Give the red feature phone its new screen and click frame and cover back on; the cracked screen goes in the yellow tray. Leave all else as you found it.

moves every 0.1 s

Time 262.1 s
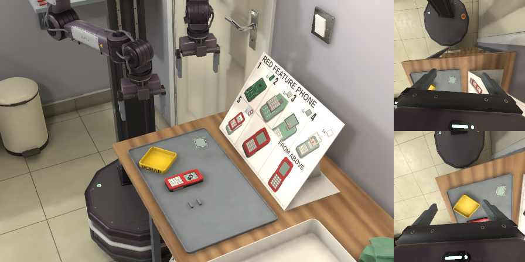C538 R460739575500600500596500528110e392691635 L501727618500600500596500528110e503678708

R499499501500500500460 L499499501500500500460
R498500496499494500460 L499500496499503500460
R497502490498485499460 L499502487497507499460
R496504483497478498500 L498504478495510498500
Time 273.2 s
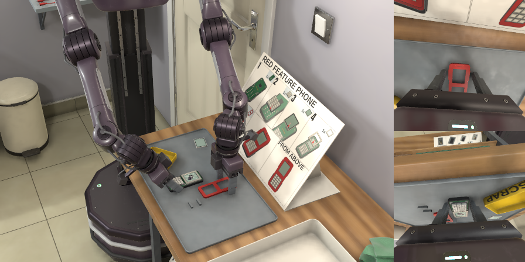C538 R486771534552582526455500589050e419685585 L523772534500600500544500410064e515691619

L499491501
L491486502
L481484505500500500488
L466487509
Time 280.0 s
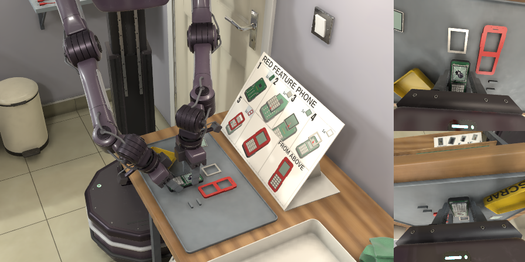C538 R486771534551582526455500589051e418686586 L497770539500600500545500411048e505698627

hold
R499500503500500500512 L501499501500500500496
hold
L500500501
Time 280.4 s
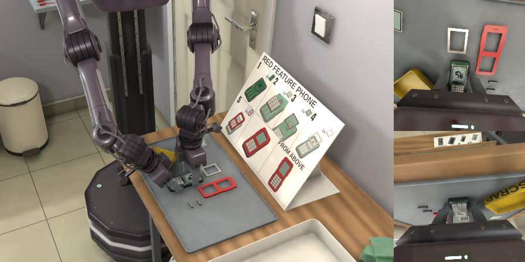C538 R486771534551582525455500589054e418686586 L497770539500600500545500411048e505698627

R499499503
hold
L499499502500500500496
hold
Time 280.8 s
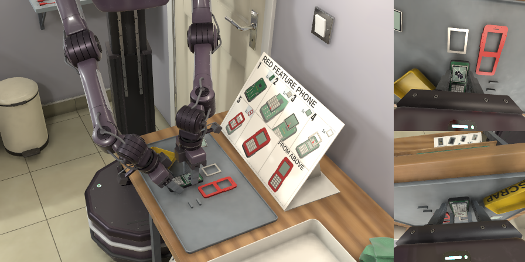C538 R486771534551582526455500589062e418686586 L497770539500600500545500411040e505698627

L500499501500500500496
hold
L500499501500500500496
hold
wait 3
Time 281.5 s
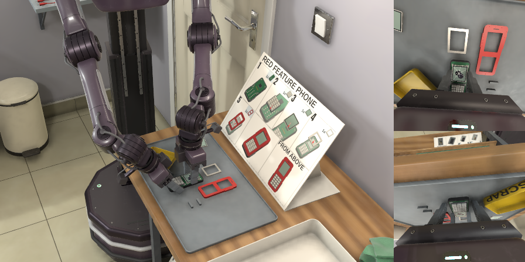C538 R486771534551582526455500589062e418686586 L497770539500600501545501411035e505698627

R493489500 L500495501
R487479497 L499490502
R483473494 L493486507499495500500
R482472494 L486486512500489500500
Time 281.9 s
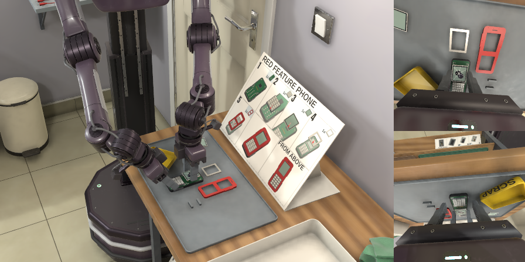C538 R482764532551582525455500590063e417689588 L496767540500600500548500412035e504700629

R485476495 L481490516500485500500
R490483497 L479494517500483499500
R495491499 L478497518500483499500
L478498518500483500500
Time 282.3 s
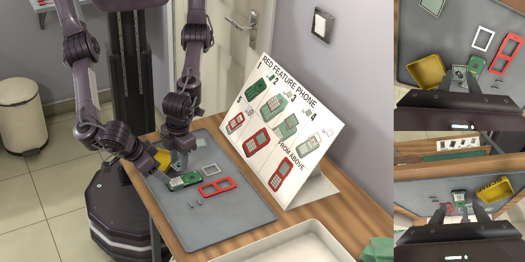C538 R477757529551582525455500590063e417689588 L487763547501600500568499427035e499703636

L478500518500482500500
L478500519500482500500
L478500519500483500500
L479500518500484501500
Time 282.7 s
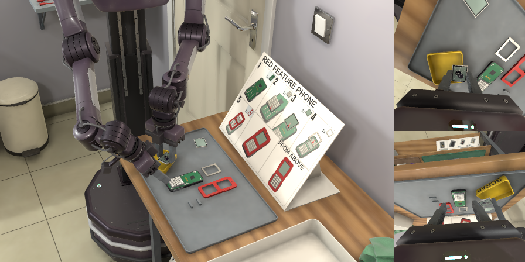C538 R477757529551582526455500589063e417688587 L477764554501600500585499448035e497706643

L483501514500488501500
L488502510500494500500
L494501506500498500500
L498500502500499500500
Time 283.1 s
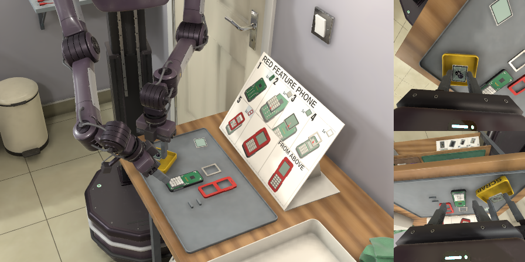C538 R477757529551582526455500589063e417688587 L471764558500600500591500458035e496707646

hold
hold
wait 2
R500498502
R500498503
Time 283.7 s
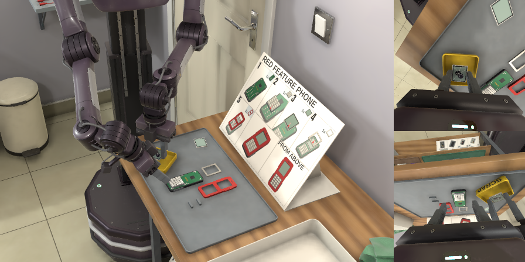C538 R477757529551582526455500589063e417688587 L471764558500600500591500458035e496707646

hold
hold
hold
L501506501
L502512500
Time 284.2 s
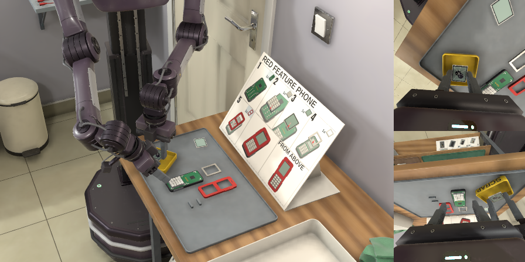C538 R477757530551582526455500589063e417689588 L471765558500600500591500458035e496707646

L502513500500499500500
L501510500
L500507502
L500504502499500500510
